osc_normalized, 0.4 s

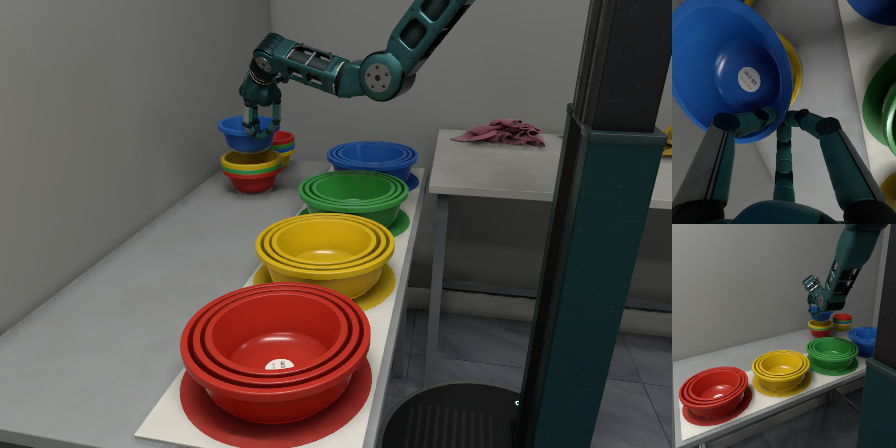R 613 -222 168, 19 -22 -96, -60 75 -29, 5, tips 0 -18 152, 6 4 152, -6 4 151. Base. Camera 119 992 495, 22 -89 -40, -97 -24 -1

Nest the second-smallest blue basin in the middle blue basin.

[-0.031, 0.004, 0.027, 0.010, 0.009, -0.330, 1.00, 0.000, 0.000, 0.000, 0.000, -0.006, -0.005, -0.003, -0.006, 0.000, 0.000, 0.000, 0.000]
